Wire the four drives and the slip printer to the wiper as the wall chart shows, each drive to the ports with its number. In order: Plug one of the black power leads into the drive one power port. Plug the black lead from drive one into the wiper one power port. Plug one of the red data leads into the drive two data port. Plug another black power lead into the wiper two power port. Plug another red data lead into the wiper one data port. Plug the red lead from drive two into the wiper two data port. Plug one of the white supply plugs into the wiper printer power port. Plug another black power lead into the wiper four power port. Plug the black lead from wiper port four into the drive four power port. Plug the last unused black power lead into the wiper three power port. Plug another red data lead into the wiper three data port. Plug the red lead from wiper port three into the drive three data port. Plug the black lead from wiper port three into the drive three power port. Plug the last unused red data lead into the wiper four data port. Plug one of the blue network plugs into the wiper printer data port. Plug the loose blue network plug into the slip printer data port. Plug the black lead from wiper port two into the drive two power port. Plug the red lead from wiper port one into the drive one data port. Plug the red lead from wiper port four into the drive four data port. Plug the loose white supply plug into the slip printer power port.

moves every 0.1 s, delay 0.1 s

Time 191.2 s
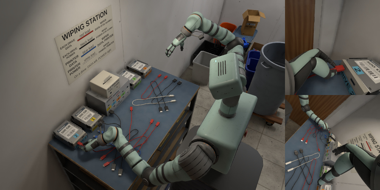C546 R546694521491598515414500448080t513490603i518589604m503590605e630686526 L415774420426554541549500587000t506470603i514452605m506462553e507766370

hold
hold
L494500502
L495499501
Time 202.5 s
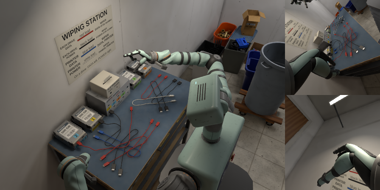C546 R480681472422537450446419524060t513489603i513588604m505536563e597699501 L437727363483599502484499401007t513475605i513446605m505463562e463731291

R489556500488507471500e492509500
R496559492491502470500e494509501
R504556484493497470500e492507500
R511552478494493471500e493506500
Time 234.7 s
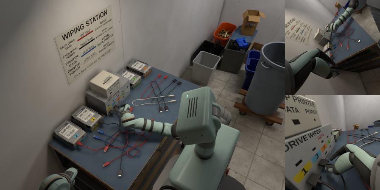C546 R463774487432555548558500582010t513523604i512556605m505537563e551767435 L427727347483599502484500401007t513475605i513446605m505463562e453731276

R511475479499487500500
R507478469499476499500e526506510
R502485466499469498500e530502520
R497493467499466497500e529496527
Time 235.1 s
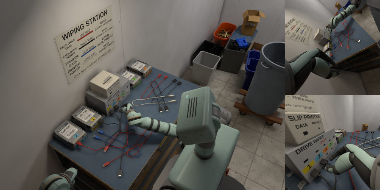C546 R465766476423556529535500594010t513523604i513555605m505537563e561769439 L427727347483599502484500401007t513475605i513446605m505463562e453731276

R494497468500465497500e526490532
R493499470500464497500e522484536
R492500472500463497500e517478539
R492500472500464497500e511473540
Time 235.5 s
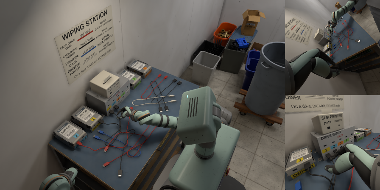C546 R461766459423561482477499597010t513523604i513555605m505537563e571763453 L427727347483599502484500401007t513475605i513446605m505463562e453731276

R492500471500464497500e504468538
R491500470501463497500e496464536
R490500469501465498500e488463531
R490502467501467498500
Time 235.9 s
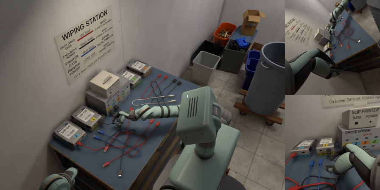C546 R458767446442565451435499576010t513523604i513555605m505537563e569750467 L427727347483598502484500401007t513475605i513446605m505463562e453731276

R491506471501471498500
R493511479501478499500
R496509489500487500500
R499503496500495500500
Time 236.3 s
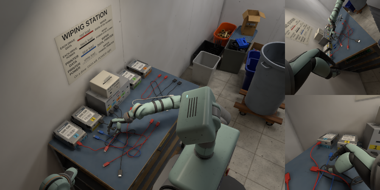C546 R454771434466567434411500545010t513523604i513555605m505537563e562740472 L427727347483599502484500401007t513475605i513446605m505463562e453731276

hold
hold
R500499499t500499500i500501500
R496502490502498499500t500496500i500505500
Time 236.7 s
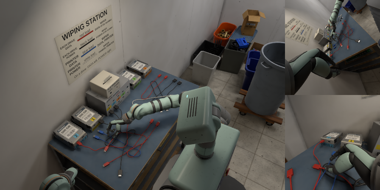C546 R454771433467567434411500545010t513523604i513555605m505537563e561740472 L427727347483598502484500401007t513475605i513446605m505463562e453731276

R491507481504496498500
R489513478503497499500
R491517481503498499500t500498500
R496518488
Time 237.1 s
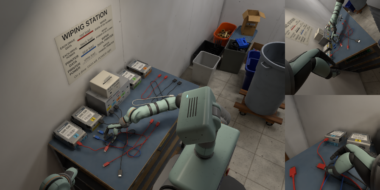C546 R450776426471570435409500541016t513520604i513560605m505537563e554743467 L427727347483599502484500401007t513475605i513446605m505463562e453731276

R499514495
R501507500
hold
R502499500
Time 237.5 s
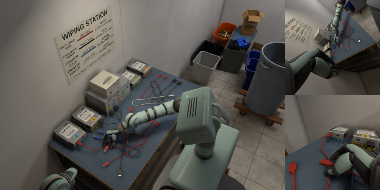C546 R449782424472571436408500540016t513519604i513560605m505537563e553745465 L427727347483599502484500401007t513475605i513446605m505463562e453731276

hold
R501499499
R499499495
R498499492
